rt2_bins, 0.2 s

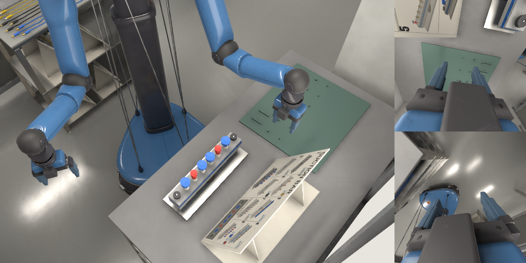R 445 -377 144, 0 0 -100, 0 -100 0, 94. L 485 405 169, 1 0 -100, -85 -53 -1, 60. Base. Camera 1078 -38 1207, -53 12 -84, 27 96 -4

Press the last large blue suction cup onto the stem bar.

0 128 128 128 128 128 128 0 130 156 129 126 129 128 93 128 128 128
